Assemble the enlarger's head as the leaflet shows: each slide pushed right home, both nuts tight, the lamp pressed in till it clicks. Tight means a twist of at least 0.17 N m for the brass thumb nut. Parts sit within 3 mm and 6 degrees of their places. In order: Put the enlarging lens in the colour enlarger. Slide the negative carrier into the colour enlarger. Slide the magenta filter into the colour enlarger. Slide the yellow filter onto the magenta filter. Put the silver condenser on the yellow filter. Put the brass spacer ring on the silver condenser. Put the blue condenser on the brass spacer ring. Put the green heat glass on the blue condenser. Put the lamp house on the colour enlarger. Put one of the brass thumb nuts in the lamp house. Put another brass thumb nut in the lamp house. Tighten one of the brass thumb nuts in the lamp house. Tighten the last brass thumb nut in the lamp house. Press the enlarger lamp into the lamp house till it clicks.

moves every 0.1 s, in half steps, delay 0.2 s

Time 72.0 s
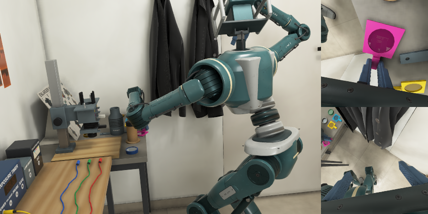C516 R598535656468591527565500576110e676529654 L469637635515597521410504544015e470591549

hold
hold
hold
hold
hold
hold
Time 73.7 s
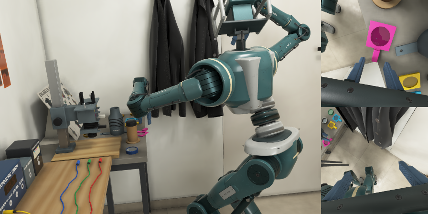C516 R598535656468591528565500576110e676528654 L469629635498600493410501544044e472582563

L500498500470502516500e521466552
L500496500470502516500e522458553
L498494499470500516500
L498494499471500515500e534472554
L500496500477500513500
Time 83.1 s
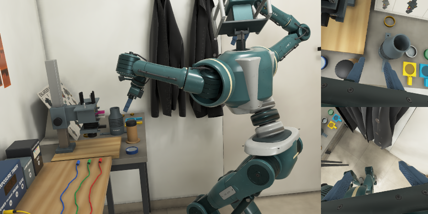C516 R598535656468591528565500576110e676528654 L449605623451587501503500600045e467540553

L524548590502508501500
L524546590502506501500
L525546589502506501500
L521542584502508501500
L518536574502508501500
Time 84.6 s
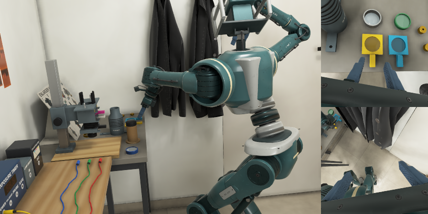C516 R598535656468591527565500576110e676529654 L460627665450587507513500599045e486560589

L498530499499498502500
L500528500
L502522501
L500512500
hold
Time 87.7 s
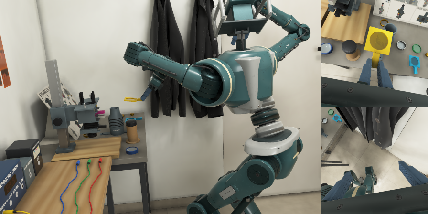C516 R598535656468591527565500576110e676529654 L468590619437577498496499600015e471528552

L463478404500496493500
L459486406501498491500
L455492408499498490500e502520384
L453496411498498489500e510526391
L454500417499498490500e514536399
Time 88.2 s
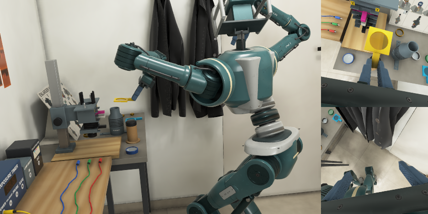C516 R598535656468591527565500576110e676529654 L457584589444583497494499600015e468530519

L463504437501498491500
L476502460499500494500
L488500482
L496500495
hold
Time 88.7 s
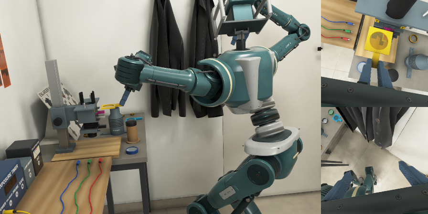C516 R598535656468591527565500576110e676529654 L449584575450586497493500600015e471537502

hold
L496504514
L492506526
L488508533501500498500
L486508532
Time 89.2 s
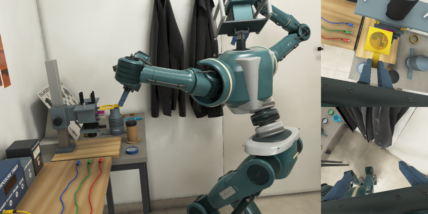C516 R598535656468591527565500576110e676528654 L448585578450586496493500600015e470537505

L483506518
L482504505
L486508500
L491510499
L489506498
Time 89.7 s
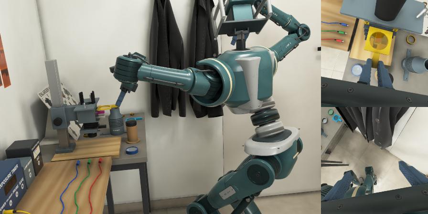C516 R598535656468591527565500576110e676528654 L444587582450587497493500600015e468537509

L485504497
L481502500
L478500500
L469498499
L463498497
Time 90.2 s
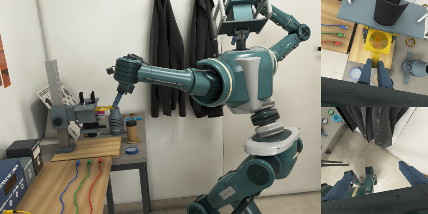C516 R598535656468591527565500576110e676529654 L438588581450587497493500600015e468537508

L461500498
L461500498
L465500498e501494503
L469500499
L477500499
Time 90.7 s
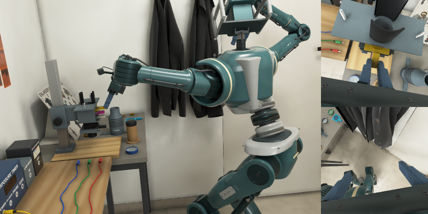C516 R598535656468591527565500576110e676528654 L429587581450587497493500600015e468538508

L482500498
L488500499
hold
L488502499
hold
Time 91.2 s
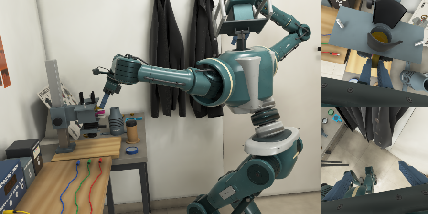C516 R599535656468591527565500576110e676528654 L427587580451587496493500600015e468538509

hold
L491502499
L496502499501500503517
hold
hold
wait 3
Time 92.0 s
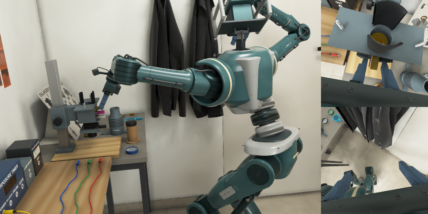C516 R598535656468591527565500576110e676528654 L426588580450587497493500600032e468538509

R506496499498506499497 L506494502
R512494496498514499486 L513486502
R516490494497518498500 L521478502
R517488492498520496485 L525472502
R519490493498522496500 L521476502
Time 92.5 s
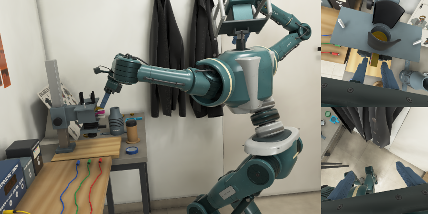C516 R600534655471591529571500570096e677527651 L429585581450587497493500600032e468537508

R519490493497522498489 L514484500
R519488493495524497500e509482458 L509492501
R520486492495526497500e506478451
R524484489495528497500e504482457
R525484490495530497500
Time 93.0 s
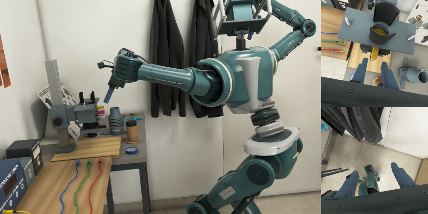C516 R606530652482593531587500550076e678522641 L432581581450587497493500600032e469535508

R523488491495526497500
R514492493497518498500
R507496497
R503498499500502500500
hold
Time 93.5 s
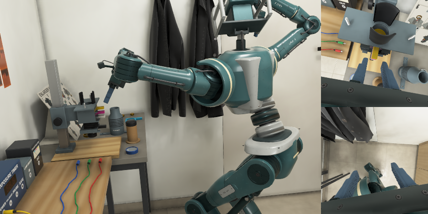C516 R611527650489595531594500534076e678519635 L432581581450587497493500600032e469535508

hold
hold
B496504500
B488513500
B479521500
B474526501
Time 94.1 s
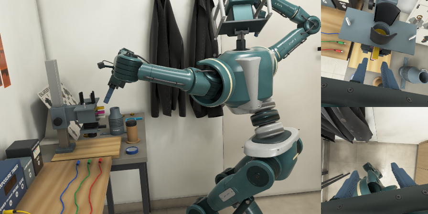C516 R611527648489595530594500534076e679519631 L432581578450587496493500600032e469535505

B472528501
B474526500
B479521500
B487513500
R499502504 B495505501
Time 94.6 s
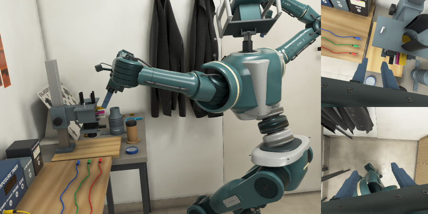C516 R612527627489594531594500534076e680519612 L434581557450587497493500600032e471535485

B500500505
B502499512
B503499520
B503500528
B504501535
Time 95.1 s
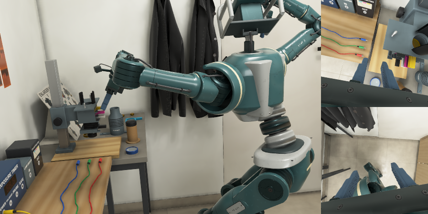C516 R609527627488594530593500538076e677519614 L433581551450587495490500599032e472535480

B505501542
B505501548
B506501555
B506500561
B507500565
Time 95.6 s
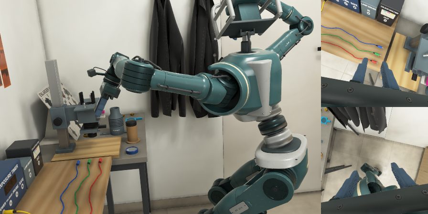C516 R589527631482595527584500555076e661519629 L432581522452587485470500596032e483535462

B508501569
B508501574
B508501577
B508501579
B509501580
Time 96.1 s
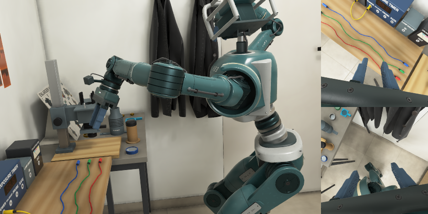C516 R564527631476595522567500574076e631519649 L439581486457587474448500585032e505535439

B509501581
B509501581
B509501580
B509501578
B508501576
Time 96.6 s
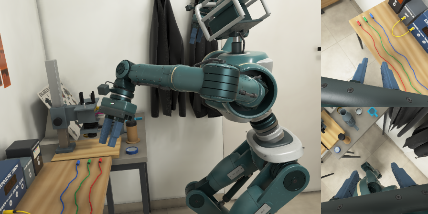C516 R531527620470595513538500592076e592519659 L462581442469587461422500562032e537535421

B508501573
B507500569
B507500565
B506501560
B506501554
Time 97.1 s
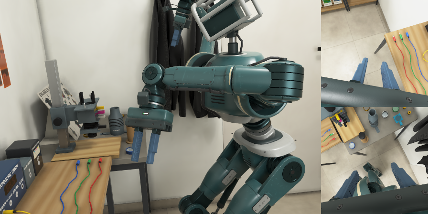C516 R508527605468595504512500599076e556519658 L490581414480587454408500539032e568535414

B505500547
L500500500 B505500541
B504500534
B503500526
B502500518
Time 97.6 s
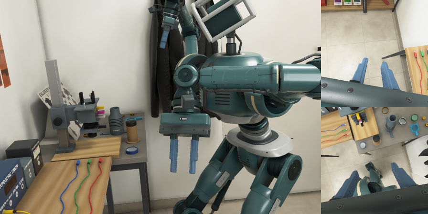C516 R498527593467595499497500600076e534519653 L508581402487587452403500525032e589536414

B501500511
hold
hold
hold
hold
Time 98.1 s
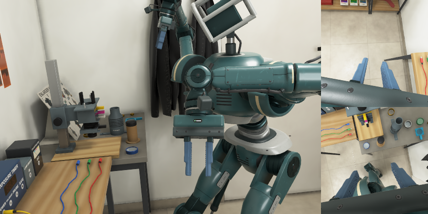C516 R496527590467595498493500600076e530519651 L513581399489587451402500521032e593536415

R486506503501506498500
R470516509501512496500
R447528515500520493500
R431538521498528492500
R423546526499534490500e476504501
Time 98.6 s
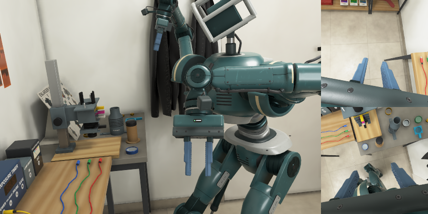C516 R489531592470595501502500600076e526519651 L513581399489587451402500521032e593535415

R422548530499534490500e499492494
R426548532498534492500e499492494
R431548536498536492500e484500499
R431552539498536492500e476506503
R432554541497534493500e476508503
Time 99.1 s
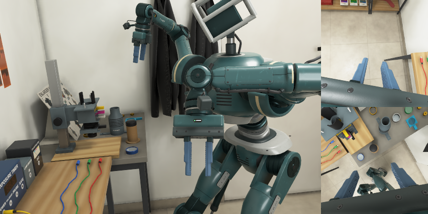C516 R468544601481598507534500594076e522519651 L513581399489587451402500521032e593536415

R438556543496534495500e479510503
R441556545496536495500e479510503
R443558546496536495500e479510503
R446562548496536495500
R450564551496536495500
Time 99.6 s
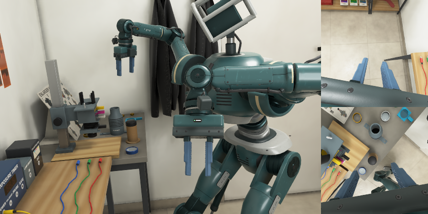C516 R450561614492599508566500575076e515522652 L513581399489587451402500521032e593535415

R453564553495534497500
R455568554495534497500
R458570556497536498500
R463572557496536499500
R465572556496536499500
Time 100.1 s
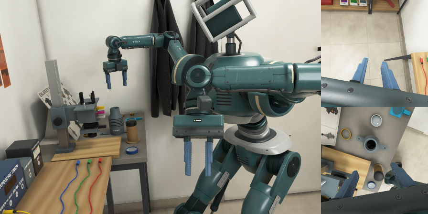C516 R439578628498600505586499552076e509526653 L513581399489587451402500521032e593535415

R470576557496536499500
R473580559498536499500
R476580558498536499500
R480582556497534501500
R485584555499534502500
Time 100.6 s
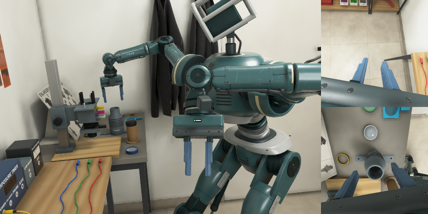C516 R430602645501600501599499516076e503532653 L513581399489587451402500521032e593535415

R488584554499534502500
R490584551499532502500
R492580548500530500500
R497562537500524500500
R500540522502514501500
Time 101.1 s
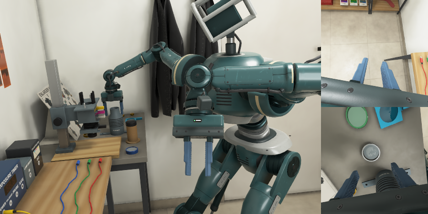C516 R427623658500600500599500488076e496540653 L513581399489587451402500521032e593535415

R498516511502506501500
R499504502
hold
hold
R498510503
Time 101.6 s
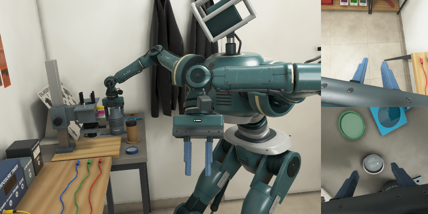C516 R427628661500600500598500481076e494542653 L513581399489587451402500521032e593535415

R498522506
R499528504
R501528503
R500526500
R500522500
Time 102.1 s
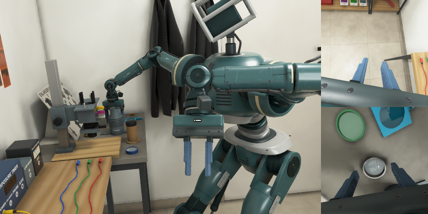C516 R427634662500600500598500481076e493545653 L513581399489587451402500521032e593535415

hold
hold
R500500500500500500469
hold
hold
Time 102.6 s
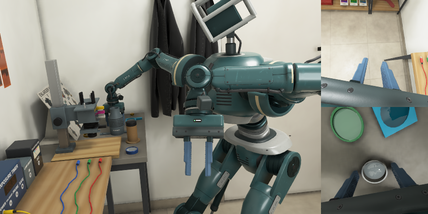C516 R427636662500600500598500481072e492546652 L513581399489587451402500521032e593535415

hold
hold
hold
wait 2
R500484500
R500464500500498500500
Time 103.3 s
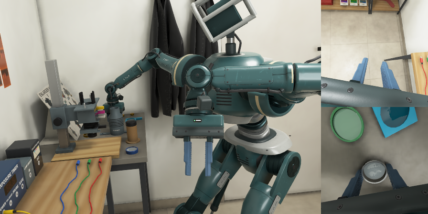C516 R427636662500600500598500481055e492546652 L513581399489587451402500521032e593535415

R501442498503488499500
R501424496506478499500
R498414492507470500500
R494412484506466499500
R490414475504464501500e518482502
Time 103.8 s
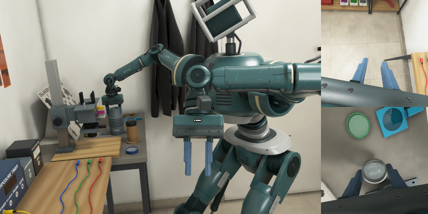C516 R427619661500600504600500496055e497539653 L513581399489587451402500521032e593535415

R486416467504464501500e512488501
R482416459504464501500e499492497
R479420452504464501500
R476424446502464501500
R473426439502464501500
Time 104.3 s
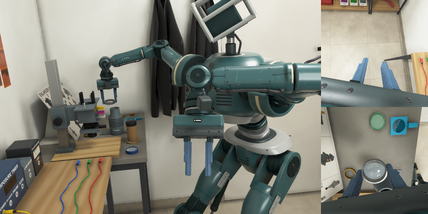C516 R422594650497600508594500534055e498535653 L513581399489587451402500521032e593535415

R473428432502464501500
R474432427500464500500
R475438426500464500500e454514479
R476446427500466500500e461488472
R478450421497468501500e468460465
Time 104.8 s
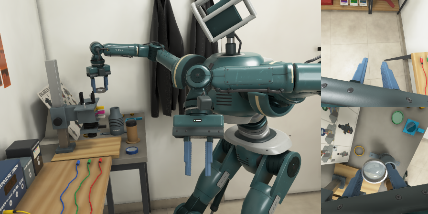C516 R415576632494600508578499562055e489538649 L513581399489587451402500521032e593535415

R478450414496466499500
R481454409496464499500
R485460404497464498500
R492468404495464497500
R497476402495464497500
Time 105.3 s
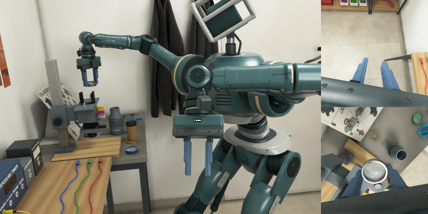C516 R410563605495600504550499586055e480524636 L513581399489587451402500521032e593536415

R503484404496464495500
R510492406496466492500
R511498426496472495500
R511502450498482496500
R508502474497490498500
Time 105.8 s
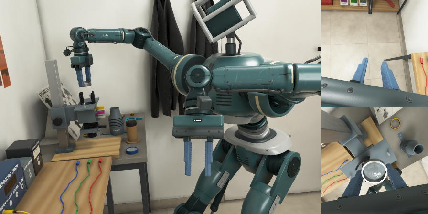C516 R412561583499600501523499597055e474517623 L513581399489587451402500521032e593536415

hold
R500498500500500500500
hold
hold
R502506501
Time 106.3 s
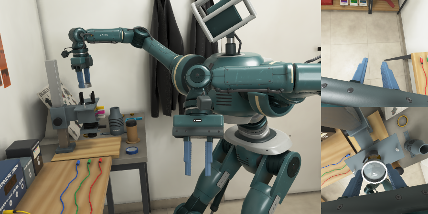C516 R413561579501600500519500598055e474516622 L513581399489587451402500521032e593536415

R503514499
R501520498
R501522498
R503520499
R503516499
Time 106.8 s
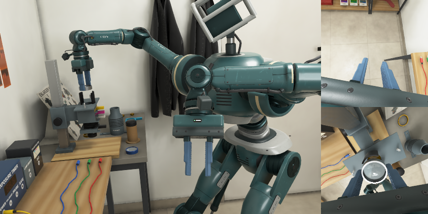C516 R413566579501600500519500598055e474518623 L513581399489587451402500521032e593536415

R500518500
R500522500
R500526500
R500532500
R500534500
